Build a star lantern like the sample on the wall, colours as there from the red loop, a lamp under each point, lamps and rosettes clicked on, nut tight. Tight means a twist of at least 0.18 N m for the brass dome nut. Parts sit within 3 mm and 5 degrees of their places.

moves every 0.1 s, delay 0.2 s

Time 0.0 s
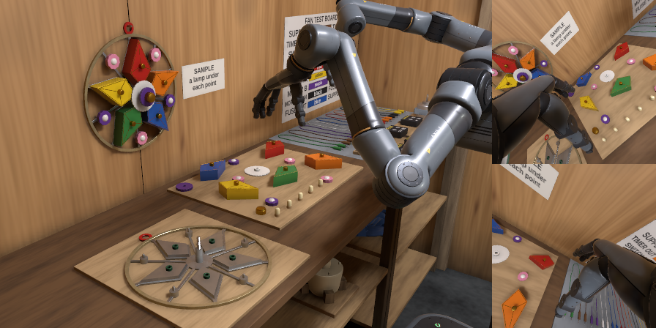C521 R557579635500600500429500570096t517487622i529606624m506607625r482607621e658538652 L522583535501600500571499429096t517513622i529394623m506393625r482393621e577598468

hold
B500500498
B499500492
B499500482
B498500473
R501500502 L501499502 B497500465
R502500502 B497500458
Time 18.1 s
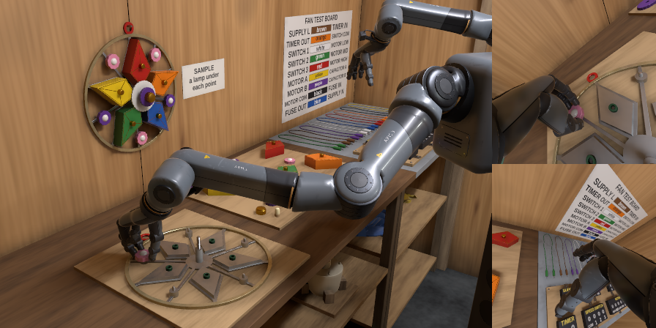C521 R594579640500600500469500595096t517487622i529606623m506607625r482607621e691538609 L443640471499600501584501446026t516476623i525435624m506432624r486457556e550597455

L500498500t500501500i500499500m500499500
Lt500501500i500498500m500498500
Lt500504500i501494500m500494500r500501502
Lt501506500i501492500m500493500r500501505
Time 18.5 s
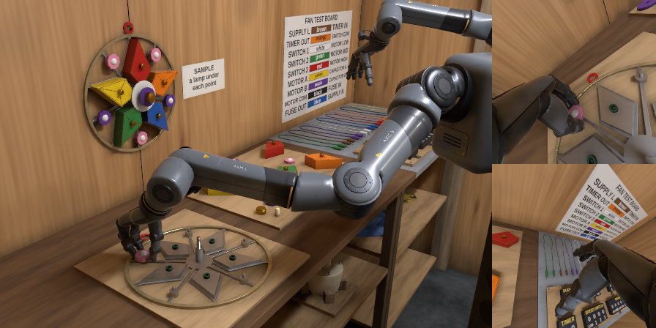C521 R594579640500600500469500595096t517487622i529606623m506607625r482607621e691538609 L443640471500600501584500446031t516479624i525433625m506430624r486457556e550597455

Lt501504500m500495500r500501505
Lt501501500i500496500r500501505
Lt500499500r500501505
L501491501500501500500t500501500i500497500m500498500r500501504
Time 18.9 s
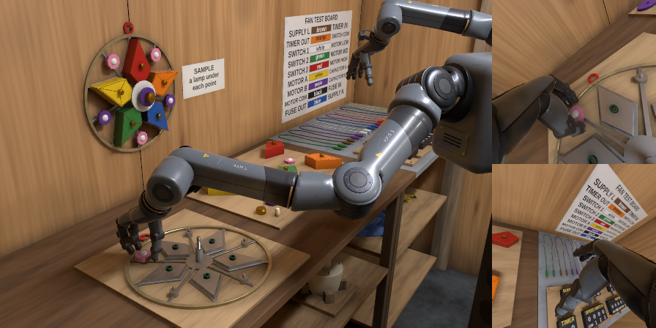C521 R594579640500600500469500595096t517487622i529606623m506607625r482607621e691538609 L442640471500600501584500445043t517484624i526425625m506424624r487458561e550597455

L503479502500502500500r500501503
L510469509500506500500
L519464519500510500500e507492487
L527469528500513500500
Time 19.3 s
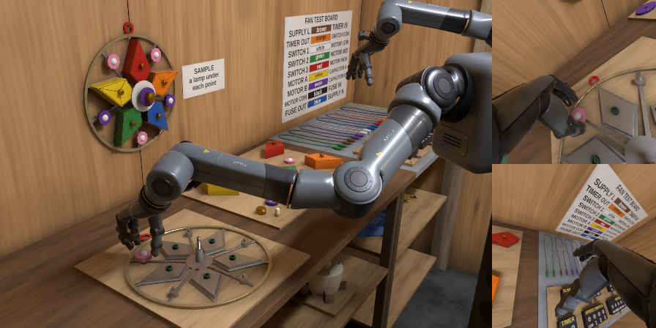C521 R593579640500600500469500595096t517487622i529606623m506607625r482607621e691538609 L443636472500600501583501444046t517484624i526422625m506422624r487459566e550596454

L533481534500514499500
L537491539500514499500
L538497540500514499500
L539499541501514499500
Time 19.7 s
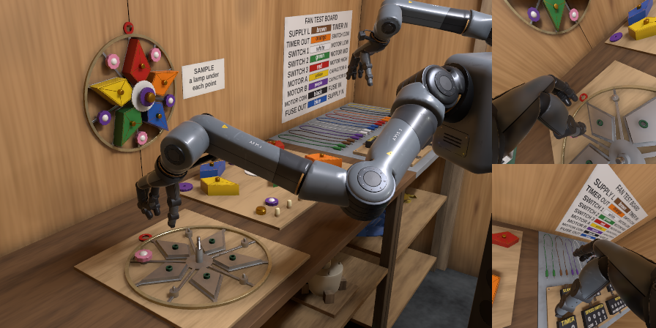C521 R594579640500600500469500595096t517487622i529606623m506607625r482607621e691538609 L454623482499600500572500430047t517485624i526422625m506421624r487460566e555595449

L539500540501514499500
L539501541500514499500
L539501541500514499500
L539500541501514499500
